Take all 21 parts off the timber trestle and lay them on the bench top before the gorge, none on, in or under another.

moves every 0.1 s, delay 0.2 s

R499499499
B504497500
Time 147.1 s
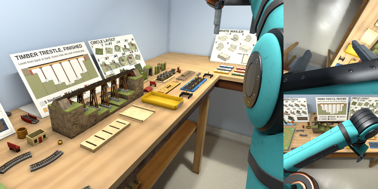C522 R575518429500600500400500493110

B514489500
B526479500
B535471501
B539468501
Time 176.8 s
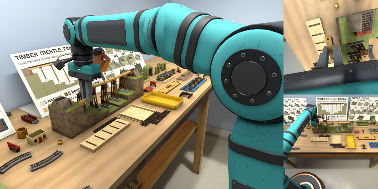C522 R453575421499600500415500553013

R545527462
R545528462
R544529463
R544530463
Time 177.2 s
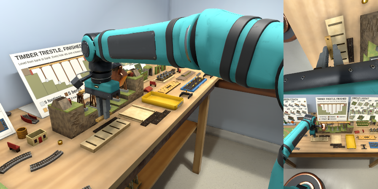C522 R470585407499600500415499553013

R542532465
R539534468
R531533474
R522530481
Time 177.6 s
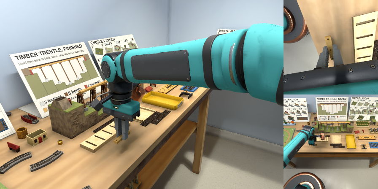C522 R486597394499600500415499553013

R512523490
R505515495
R501507499
R500502499
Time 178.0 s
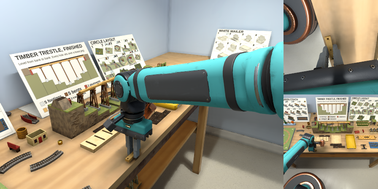C522 R493608388500600500415500553013

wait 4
R500500499
hold
hold
R500500499500500500514
R500500499500500500510
hold
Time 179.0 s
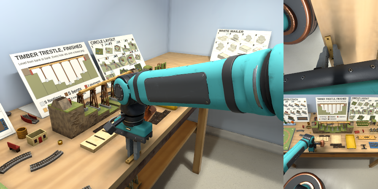C522 R493609388500600500415500553013

hold
R500495500
R500489500
R498482502
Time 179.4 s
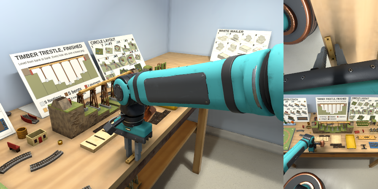C522 R493609388500600500415500553023

R496479505
R489475514
R480470525
R472465535
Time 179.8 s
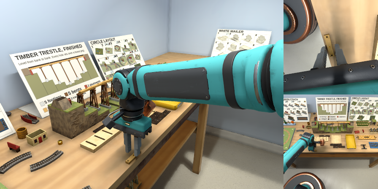C522 R492604389500600500415500553023

R468463540
R467463542
R467463543
R467464543
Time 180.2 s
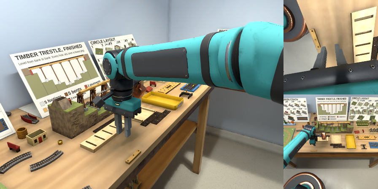C522 R483592400500600500415500553023

R467464543
R466465543
R466465544
R466466544
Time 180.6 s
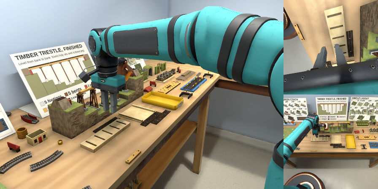C522 R471579416500600500415500553023

R465468545
R464472546
R464478548
R467490544
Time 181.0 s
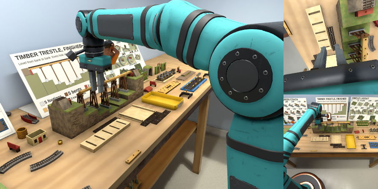C522 R458567432500600500415500553023

R473507536
R482522523
R491532511
R498531503
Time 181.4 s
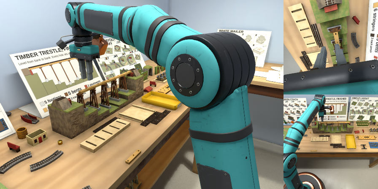C522 R445563449500600500415500553023

R501524499
R501513499
R501505499
hold
